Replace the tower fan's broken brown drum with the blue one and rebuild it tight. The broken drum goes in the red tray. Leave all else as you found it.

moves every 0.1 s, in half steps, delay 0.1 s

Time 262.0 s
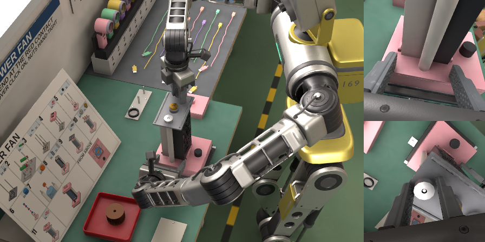C548 R485807550500600500560500420032e494759622 L478851528529541587595500468072e512783455

R498500500500398502500
R500500500500434502500
hold
hold
hold
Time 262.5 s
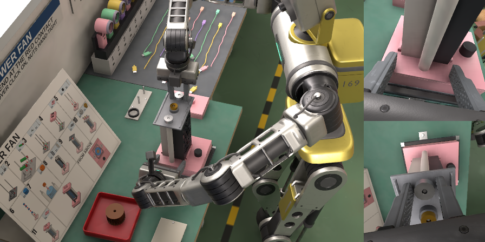C548 R486807551499600499598500479032e494759622 L478851527529541587595500468072e512783456

R498502500500518498468
R498502500500540498500
R498500500500570500500
R498500500500596500500
R498500500500608500500
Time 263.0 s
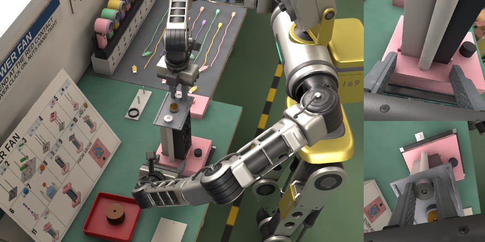C548 R486807551500600500587500451024e494759622 L478851528529541587595500468072e512783455

R498500500500612500500e500490498
R498500500500612500500
R496500499500612500500
R496500499500612500500
R498500500500612500500
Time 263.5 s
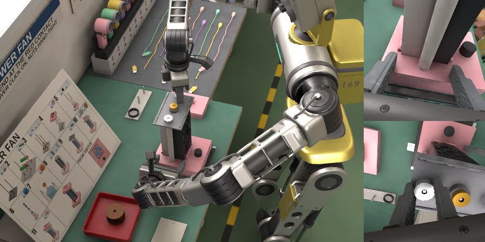C548 R486807551500600500503500400024e494757622 L478851527529541587595500468072e512783455

R498500500500610500500
R498500500500610500500
R498500500500612500500e501488504
R498500500498612500500
R498500500498612500500
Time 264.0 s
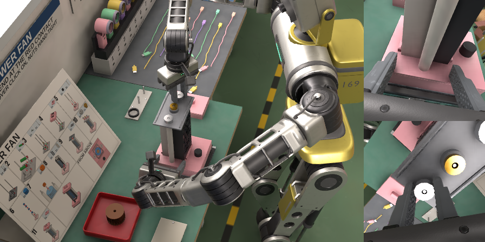C548 R486807551500600500415500447024e494756622 L478851527529541587595500468072e512783455

R498500500498612500500
R498500500498610500500
R498500500498610500500
R498500500498612500500
R498500500500612500500
